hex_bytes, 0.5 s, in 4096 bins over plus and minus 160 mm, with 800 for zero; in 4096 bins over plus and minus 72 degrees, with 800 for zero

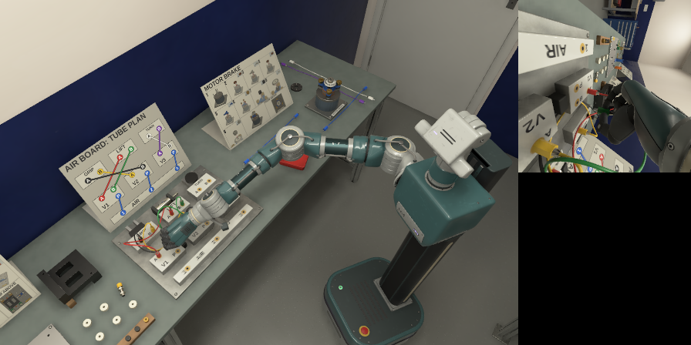R -318 1178 647, -78 57 26, -32 0 -95, 2, tips 18 34 107, 20 56 109, 6 45 63, -11 43 56, -22 42 51. Base. Camera 2100, 0 79 62, 100 0 0

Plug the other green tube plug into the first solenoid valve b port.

8447FF82F800800800FFE800800800800800800800800800800800800800800800800800800
